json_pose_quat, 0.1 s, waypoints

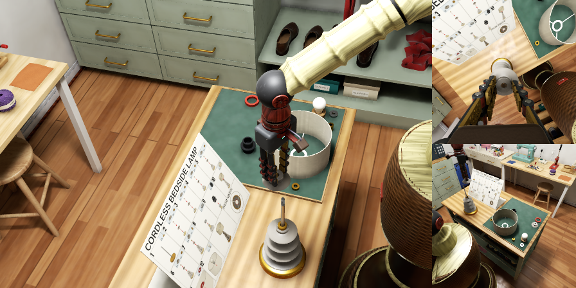R 498 210 374, -1 0 -100, -59 -81 0, 34. Base. Camera 385 994 1383, 21 -63 -75, -97 -21 -9
{"arm": {"position": [0.498, 0.210, 0.374], "rotation": [0.000, -0.950, 0.311, 0.003], "gripper": 0.034}, "base": [0.000, 0.000, 0.000]}

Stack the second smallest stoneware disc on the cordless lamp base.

{"arm": {"position": [0.491, 0.222, 0.372], "rotation": [0.003, -0.952, 0.306, 0.004], "gripper": 0.024}}
